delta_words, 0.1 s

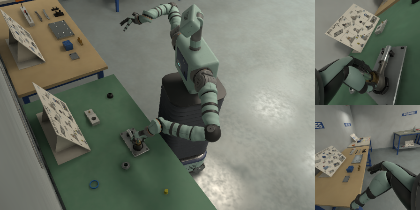R -157 1087 1697, -72 62 -32, -31 13 94, 81, tips 13 -10 103, 18 89 104, 3 90 105. L -10 1349 928, -4 100 0, 100 4 5, 26, tips 12 -19 104, 20 -58 105, 6 -58 105. Base. Camera 2235, 6 74 67, 100 -8 0

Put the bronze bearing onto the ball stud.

R right 0 tipaway 0 L down 1 tipaway 0 close 15t501488497i499505499m500505499 B500500500
